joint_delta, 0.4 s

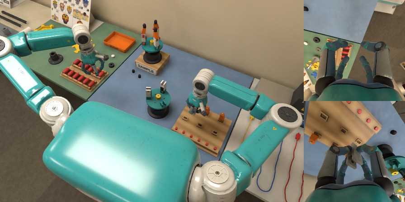R joints 80 48 -70 113 89 -90 6, 401 -138 144, 0 1 -100, 25 97 1, 22, tips 0 -17 123, 16 0 122, 0 18 123, -16 0 122. L joints 98 96 -91 121 -73 83 -84, 368 387 225, 0 0 -100, -60 -80 0, 44, tips 0 29 123, 29 0 123, 0 -29 123, -29 0 123. Torso joints 435. Base. Camera -127 -173 932, 51 25 -82, 42 -91 -2

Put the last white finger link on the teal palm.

R598343506399544467723485t500511495i489500494m500485493r512500494 L500500500500500500499501t500500500i500500500m500500500r500500500 B500500500
